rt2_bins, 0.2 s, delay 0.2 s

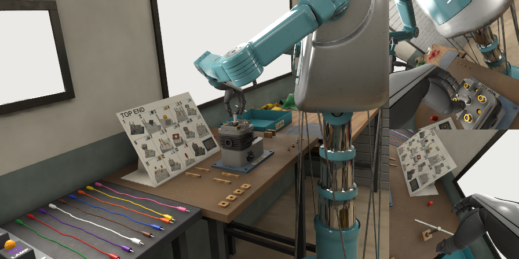R 411 -251 245, 0 0 -100, 96 29 0, 78, tips 15 -1 124, 24 90 125, 7 95 125. L 357 111 212, 1 0 -100, 49 87 0, 29, tips 16 -25 124, 24 -69 125, 6 -68 125. Base. Camera -13 1304 498, 40 -88 -26, -92 -39 -10

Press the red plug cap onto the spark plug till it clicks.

0 148 147 103 128 127 117 143 128 134 128 128 125 128 128 122 128 130 141 133 127 129 152 178 128 128 128 128 128 128 128 128 128 128 128 128
